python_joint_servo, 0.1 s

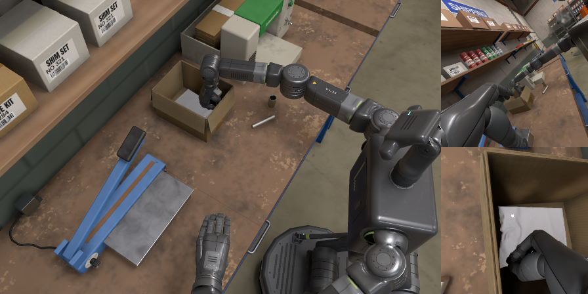R joints 88 30 -88 30 91 -88 -26, 575 -377 51, -55 -22 -80, 71 38 -59, 0, tips 14 43 124, 23 48 125, 5 48 125, -12 47 122, -27 49 109. L joints 66 43 -9 81 118 -103 -38, 440 262 341, 4 -54 -84, -6 84 -54, 96, tips 15 12 123, 21 -106 124, 4 -106 125, -13 -107 122, -28 -104 102. Torso joints 321. Camera 399 576 1294, 9 -52 -85, -98 -20 2
right.servo_j([1.532, 0.521, -1.536, 0.529, 1.588, -1.537, -0.445])
right.gripper.move(0.000)
right.move_thumb(0.014, 0.043, 0.124)
right.move_index(0.023, 0.048, 0.125)
right.move_middle(0.005, 0.048, 0.125)
right.move_ring(-0.012, 0.047, 0.122)
right.move_little(-0.027, 0.049, 0.109)
left.servo_j([1.157, 0.749, -0.154, 1.417, 2.061, -1.799, -0.669])
left.gripper.move(0.096)
left.move_thumb(0.015, 0.012, 0.123)
left.move_index(0.021, -0.106, 0.124)
left.move_middle(0.004, -0.106, 0.125)
left.move_ring(-0.013, -0.107, 0.122)
left.move_little(-0.028, -0.104, 0.102)
torso.move(0.321)

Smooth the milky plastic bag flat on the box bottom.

right.servo_j([1.560, 0.525, -1.551, 0.535, 1.609, -1.501, -0.305])
right.move_thumb(0.015, 0.043, 0.124)
right.move_index(0.022, 0.049, 0.125)
right.move_middle(0.004, 0.050, 0.125)
right.move_ring(-0.012, 0.051, 0.122)
right.move_little(-0.027, 0.053, 0.109)
left.servo_j([1.157, 0.749, -0.154, 1.417, 2.061, -1.798, -0.670])
